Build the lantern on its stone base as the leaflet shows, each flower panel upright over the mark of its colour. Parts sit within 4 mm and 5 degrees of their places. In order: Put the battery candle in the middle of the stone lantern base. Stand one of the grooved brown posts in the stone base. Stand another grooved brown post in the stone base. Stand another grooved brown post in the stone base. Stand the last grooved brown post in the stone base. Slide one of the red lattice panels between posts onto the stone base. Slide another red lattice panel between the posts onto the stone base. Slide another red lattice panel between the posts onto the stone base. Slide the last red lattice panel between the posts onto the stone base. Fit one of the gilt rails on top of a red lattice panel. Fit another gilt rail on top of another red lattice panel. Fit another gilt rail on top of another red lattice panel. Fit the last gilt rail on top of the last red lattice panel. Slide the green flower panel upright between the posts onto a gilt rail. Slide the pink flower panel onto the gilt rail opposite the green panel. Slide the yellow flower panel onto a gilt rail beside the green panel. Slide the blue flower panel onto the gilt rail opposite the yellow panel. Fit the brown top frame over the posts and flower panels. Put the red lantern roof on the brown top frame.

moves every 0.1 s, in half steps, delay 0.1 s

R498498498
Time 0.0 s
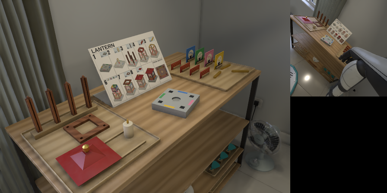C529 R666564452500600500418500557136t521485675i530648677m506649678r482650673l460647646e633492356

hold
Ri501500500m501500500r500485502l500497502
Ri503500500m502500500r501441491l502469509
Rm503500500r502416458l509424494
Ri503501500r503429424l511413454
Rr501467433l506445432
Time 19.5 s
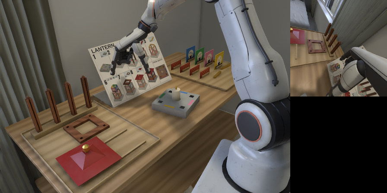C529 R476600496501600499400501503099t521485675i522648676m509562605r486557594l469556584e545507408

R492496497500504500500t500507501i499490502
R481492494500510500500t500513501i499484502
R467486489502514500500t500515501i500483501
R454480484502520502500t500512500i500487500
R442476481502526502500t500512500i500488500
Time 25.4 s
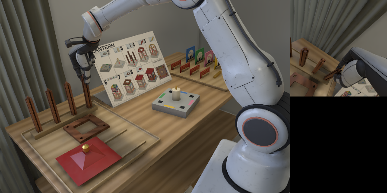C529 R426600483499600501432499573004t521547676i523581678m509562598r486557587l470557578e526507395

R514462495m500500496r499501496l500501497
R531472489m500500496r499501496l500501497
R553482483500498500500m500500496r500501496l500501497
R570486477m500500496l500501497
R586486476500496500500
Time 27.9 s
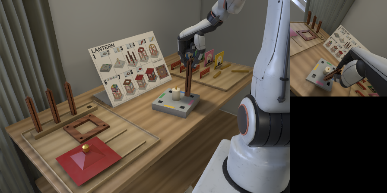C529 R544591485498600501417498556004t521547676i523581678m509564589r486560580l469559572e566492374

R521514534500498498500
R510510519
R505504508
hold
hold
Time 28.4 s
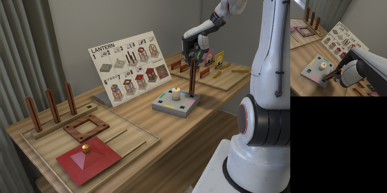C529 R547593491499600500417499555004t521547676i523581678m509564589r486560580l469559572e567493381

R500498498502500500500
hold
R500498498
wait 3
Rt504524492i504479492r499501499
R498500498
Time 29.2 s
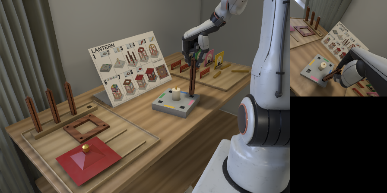C529 R547593491499600501417498555004t521547676i523581678m509564589r486560580l469559572e567493380

hold
R498498498
hold
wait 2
R500500500
R498502500500502498500
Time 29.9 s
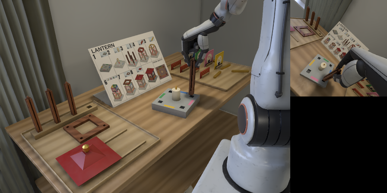C529 R547593491499600501417498555004t522547676i524582678m509564589r486561579l469559572e567493380

R498504500
R498506500500502498500
R500508500500502498500
R500510500
R500510498
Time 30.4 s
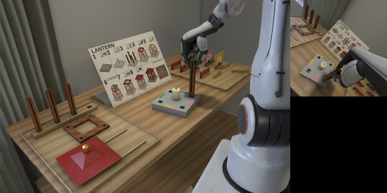C529 R547596491501600501418500557004t522547676i524582678m509564589r486561579l469559572e567493381

R500510498
R500508498
R500508498
R500508498
R500510498
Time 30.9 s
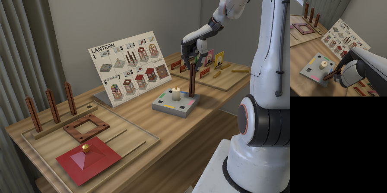C529 R547598491501600501418500557004t522547676i524582678m509564589r486561579l469559572e567493382

R500510500
R500510500
R500508498
R500508498t505524492r500501500
R500508498
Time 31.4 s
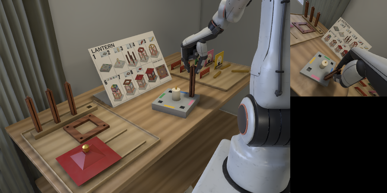C529 R547601491501600501418500557004t522547676i524582678m509564589r486561579l469559572e567494383

R500508498
R500504498
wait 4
R500502498t502512496i501489496
Rt500499500i500499500
Ri500501500
Rt500499500i500501500
Rt500499500i500502500
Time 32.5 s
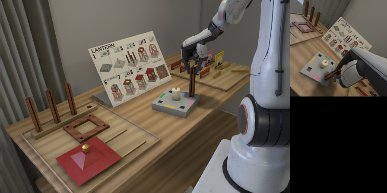C529 R547602491501600501418500557007t523545676i523583678m509564589r486561579l469559572e567494383

Rt500498500i500502500
Rt500491500i499511500m500499506r500498505l500500503
Rt499492500i498510500l500498505
Rt499495500m500498511r500497510l501496506
Rt499500500m499500506r500499506l501498507
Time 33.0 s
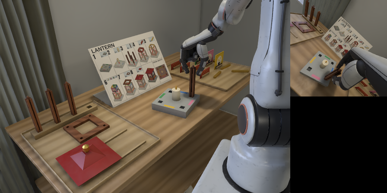C529 R547603491501600501418500557020t522537676i522595678m509562596r486559585l469557577e567494383

R500492498m499501506r500500505l500500504
R500480498m500500503r500500503l500501504
R500464498m500500503r500500503
R500448498m500500503
R496444498m500500503r500499502l501499501
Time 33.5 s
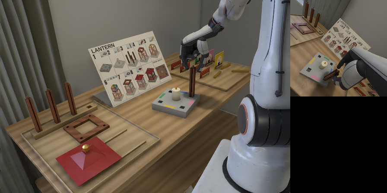C529 R547596491501600501418500557019t522538676i522596678m509562603r486558592l469556583e567493380

R488450499m500500503l501499501
R471460495498502500500l501499501
R451468490
R428474487500504500500
R410480482500504500500
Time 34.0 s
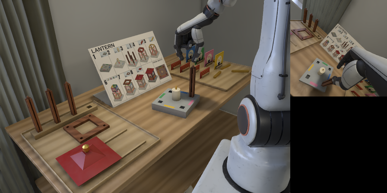C529 R537585490501600501419500558019t522538676i522595678m509562605r486557593l470555584e565492375

R398482479500504500500
R396488479502504502500
R394490482502504502500
R394492480500504502500
R392494480500506502500
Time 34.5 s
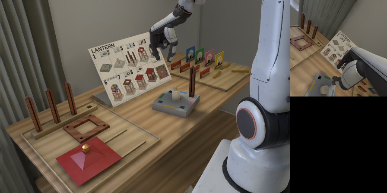C529 R508582485502600500421501562019t522538676i522595678m509562605r486557593l470555584e562492372

R394496480502506504500
R394498480502504504500
R394498480502504504500
R392500482500504502500
R394502482500504502500
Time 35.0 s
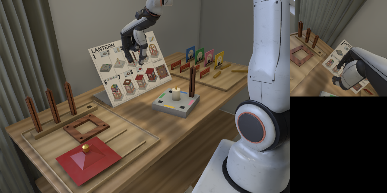C529 R478582480501600500424501565019t522538676i522595678m509562605r486557593l470555584e556492375

R394502482502504504500
R394502480502504504500
R394504480502506502500
R394506480500506502500
R396506481500504504500
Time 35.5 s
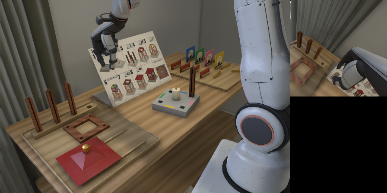C529 R452583476501600501427500569019t522538676i522595678m509562605r486557593l470555584e547495380

R396506481502504504500
R396508481502504502500
R400510481502504502500
R410512484502504504500
R424512485500504504500
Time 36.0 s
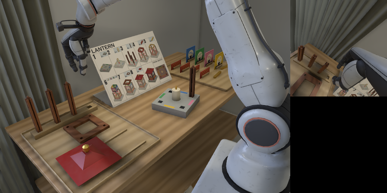C529 R423585471501600501430500572019t522538676i522595678m509562605r486557593l470555584e531502387

R443512489
R463514493
R482510498
R494504501
R500500500
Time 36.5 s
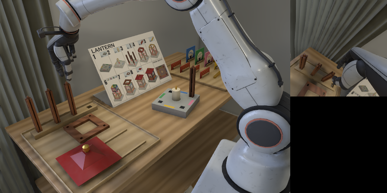C529 R411589469499600501431499573019t522538676i522595678m509562605r486557593l470555584e522508390

hold
hold
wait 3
R504498502
R506496501
hold
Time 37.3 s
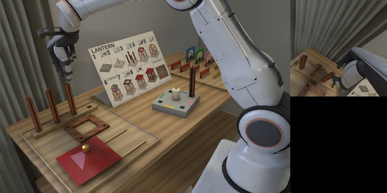C529 R411589470499600501431499573019t522538676i522595678m509562605r486557593l470555584e522508390

hold
hold
R502518500502500500500
R500538498
R500550498
R502550498
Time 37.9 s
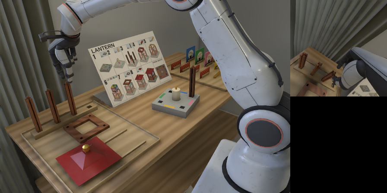C529 R411593469499600502431498573019t522538676i522595678m509562605r486557593l470555584e521508390

R504542500
R502530500
R502514500
hold
hold
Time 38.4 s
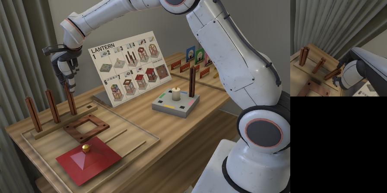C529 R411603470499600502431498573019t522538676i522595678m509562605r486557593l470555584e520510391

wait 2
Rt500504501i500494500
hold
Rt500504500i500494500
Rt499506500i500494500
Ri500494500
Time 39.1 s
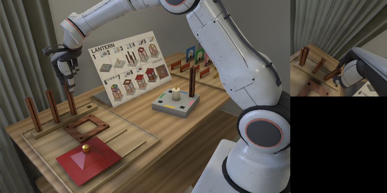C529 R411603469499600502431498573013t522542677i522590678m509562605r486557593l470555584e520510391

Rt500505500i501494500
Rt500505500i501494500
Rt501505498i501495498
Rt501514496i502486495m500500496r500501497l500501497
Rt502523492i503478491m500499495r500500496l501501496
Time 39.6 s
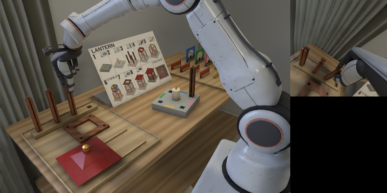C529 R411603469499600502431498573005t521546677i523584679m509562605r486557593l470555584e520510391

R502492500t503525491i504476491r500500496
R502480500t503525491i504476491m500500495r500500496l501501496
R502466500m500500495r500500496
R504456500r500501496l501501497
R514460503t503524492m500500496r500501496l500501497
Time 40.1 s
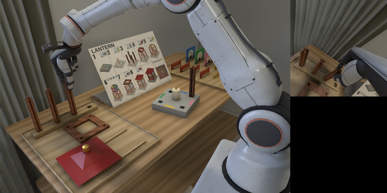C529 R411599470499600502431498573003t521549676i522583678m509562598r486557587l470557579e520509390

R531468509m500500496r500501496l500501497
R552480515500498498500
R570482524500496498500m500500496r499501496l500501497
R585484528498494500500
R595486531498494500500m500501497r499502498
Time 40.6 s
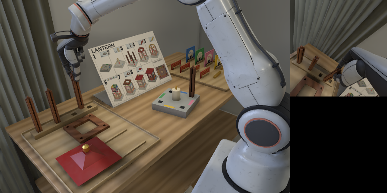C529 R424592473500600502430498571003t521549676i522583678m509562592r486559581l469559574e531503388

R603490533
R606492534500496498500m500502498r500502499
R603492533500494498500
R601494533498494498500
R604494535498494498500
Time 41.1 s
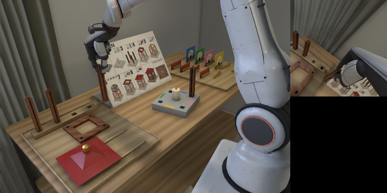C529 R451590482499600502426498567004t521549676i522583678m510564589r486561580l469559573e544497386

R604496535498494498500
R605496532500494498500
R603496533500494498500
R603498533500494498500
R601500533498494498500
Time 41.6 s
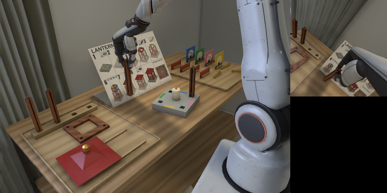C529 R477589490499600502423498563004t521549676i522583678m510564589r486561580l469559573e552495384

R603502533498496498500
R603502533500496498500
R601504533500494498500
R599506531498494498500
R591508528498496498500
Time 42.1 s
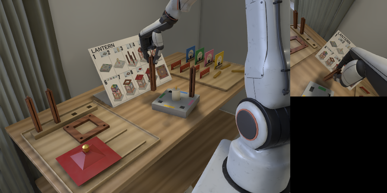C529 R504589499499600502419498559004t521549676i522583678m510564589r486561580l469559573e558495387

R574506523500496498500
R556508517
R537512511500498498500
R521510506
R508504501
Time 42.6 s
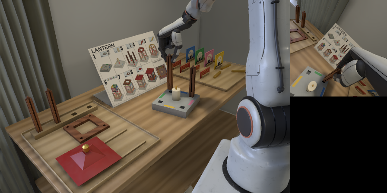C529 R523592505499600501417499556004t521549676i522583678m510564589r486561580l469559573e562497392

hold
hold
hold
hold
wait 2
R498498496
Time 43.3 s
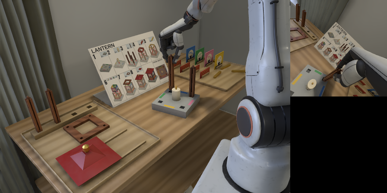C529 R524593505500600501417499556004t521549676i522583678m510564589r486561580l469559573e562497393

hold
hold
hold
R500500498
R500504500500500502500
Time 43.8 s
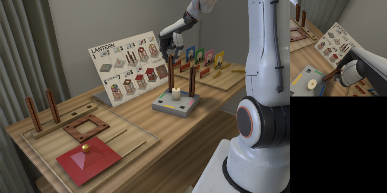C529 R524593505500600501417499556004t521549676i522583678m510564589r486561580l469559573e562497392

R498508500
R498508500500498502500
R500508498
R502508498
R500508498
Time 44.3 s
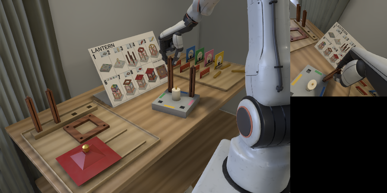C529 R523596506499600501417498555004t521549676i522583678m510564589r486561580l469559573e562498394

R500508498
R500508498
R502508498
R500508498
R500508498
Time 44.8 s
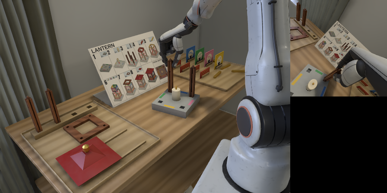C529 R523599506499600501417498555004t521549676i522583678m510564589r486561580l469559573e562498395

R500510498
R500508498
R500508498
R502508498
R502508498
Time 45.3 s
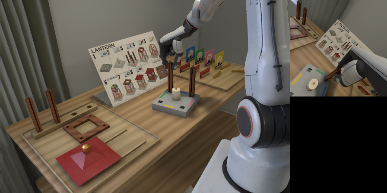C529 R523601506499600501417498555004t521549676i522583678m510564589r486561580l469559573e562498396

R500508498
R500506498
R500498498
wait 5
Rt503519494i504480493
Rt501507498i501492498
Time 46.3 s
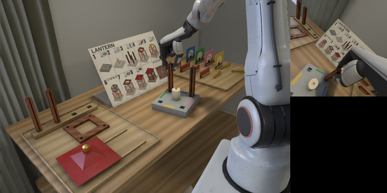C529 R523602506499600501417498555004t521549676i522583678m510564589r486561580l469559573e562498396

Rt500499500i500501500
Rt500499500i499501500
Rt500498500i500502500
Rt500498500i500502500
Rt500495500i499505500m500499502r500499501l500499501
Rt500491500i499510499m500498507r500499502l500499502
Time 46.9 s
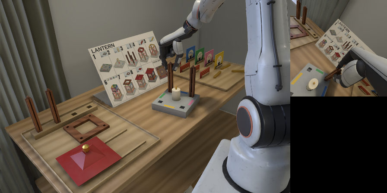C529 R523602506499600501417498555009t521545676i522586678m510564589r486561580l469559573e562498396

Rt500493500i499508499m500496508r500497509l501497508
Rt500496500m499499509r500498506l501497506
Ri500501500m499501506r500499504l501497505
R500486498m499501506r500500503l501499504
R500474498m500500503l501500503
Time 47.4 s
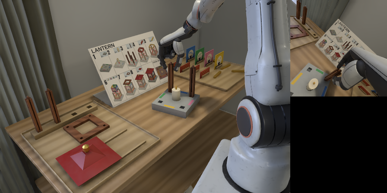C529 R523602506499600501417498555020t521537676i522596678m509562600r486558587l470555580e562498396

R502456498m500500503r500500503
R500446498m500500503r500500503l500500502
R496444496r500500503l500500502
R485452493r500500503
R466464485500502500500
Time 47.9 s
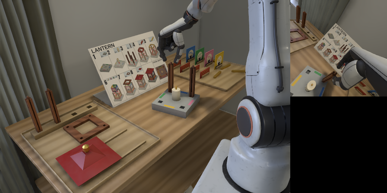C529 R523590505499600502417498555020t521537676i522596678m509561605r486558592l470555584e562497391

R445470475
R425476467500504500500
R410480462500506500500
R406484458500504500500
R402488457500504500500
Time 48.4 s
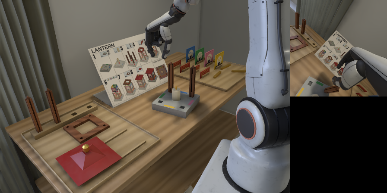C529 R504583498499600501419498559020t521537676i522596678m509561605r486558594l470555584e558494384

R402492457500506500500
R402494457
R402494457500504502500
R402496457500506502500
R404498457502506502500
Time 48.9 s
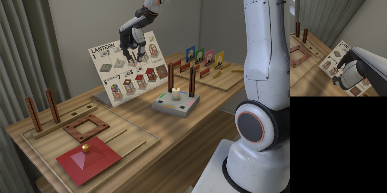C529 R476582487500600501422499563020t521537676i522596678m509561605r486558594l470555584e553494381

R402500457502504502500
R402500457500504502500
R400500457500504502500
R402502457500504502500
R402504457500506502500
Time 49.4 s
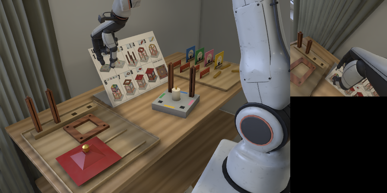C529 R449582476500600501425499566020t521537676i522596678m509561605r486558594l470555584e543496382

R404504459500506502500
R402504457500504502500
R404506459502504502500
R404506459502504502500
R406508458500504502500
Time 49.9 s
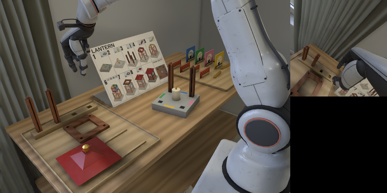C529 R424584466500600501428499570020t521537676i522596678m509561605r486558594l470555584e532501384

R410510460500504502500
R423512467500504502500
R437512472500504502500
R456512480
R473510486
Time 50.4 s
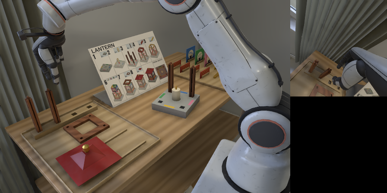C529 R401587457501600501431500573020t521537676i522596678m509561605r486558594l470555584e517509386

R487506495
hold
hold
hold
hold
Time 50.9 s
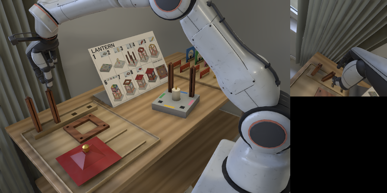C529 R397589455500600501431499573020t521537676i522596678m509561605r486558594l470555584e514511386

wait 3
R504498502
hold
R504498502
hold
hold
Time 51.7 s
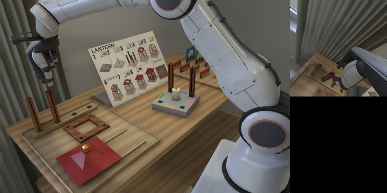C529 R397589455500600501431499573020t521537676i522596678m509561605r486558594l470555584e515511386

R502516500502502500500
R502536502
R502552500
R502550500500500502500
R502542500
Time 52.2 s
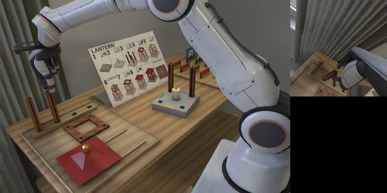C529 R397599456500600502432499573020t521537676i522596678m509561605r486558594l470555584e513512387

R502528500
R504514500
hold
R502498500
R502498500
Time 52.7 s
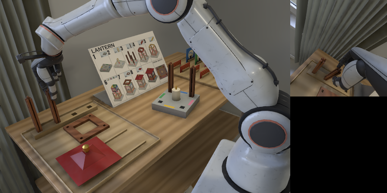C529 R397603456499600502432498573020t521537676i522596678m509561605r486558594l470555584e512513387

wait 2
Rt501505500i500497500
hold
Ri499496500
Rt500504500i500496500
Ri500496500
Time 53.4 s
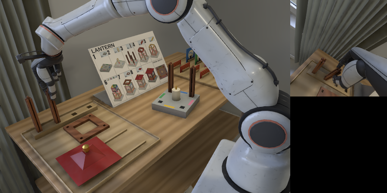C529 R397603456499600502432498573014t522542676i522593678m509561605r486558594l470555584e512513387

Rt500503500i500496500
Rt500503500i500496500
Rt500503500i500496500
Rt499504500i500495500
Ri500495500
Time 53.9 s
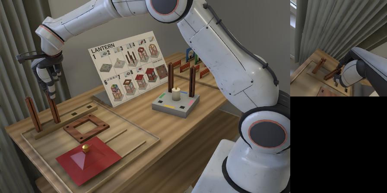C529 R397603456499600502432498573006t522547676i522587678m509561605r486558594l470555584e512513387

Rt500503499i500497499
Rt502512496i502488496m500500497r500500497l500501497
Rt503521493i504480493m500500495r500500496l501501496
Rt503524492i504478492r500500496
R502490500i504477491m500500495r500500496l501501496
